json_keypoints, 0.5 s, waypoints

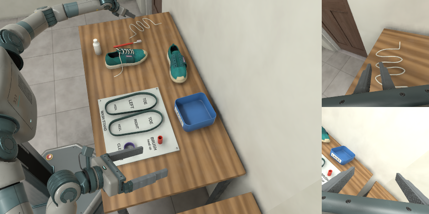R 534 -387 376, 90 20 -37, 36 -83 43, 128. L 676 769 73, 61 36 -71, 51 -86 0, 24. Base. Camera 482 -684 1114, 15 54 -83, 97 -26 1
{"right": {"points": [425.5, -410.8, 420.6, 507.3, -325.3, 344.0, 560.9, -447.9, 407.2]}, "left": {"points": [602.7, 725.2, 157.7, 687.0, 749.7, 73.0, 664.6, 787.5, 73.0]}, "base": [0.0, 0.0, 0.000]}

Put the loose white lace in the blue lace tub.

{"right": {"points": [424.8, -410.6, 421.0, 506.7, -325.0, 344.5, 560.2, -447.7, 407.7]}, "left": {"points": [637.4, 729.6, 112.0, 716.8, 765.6, 27.0, 691.5, 797.8, 27.0]}, "base": [0.1, -0.4, 0.000]}
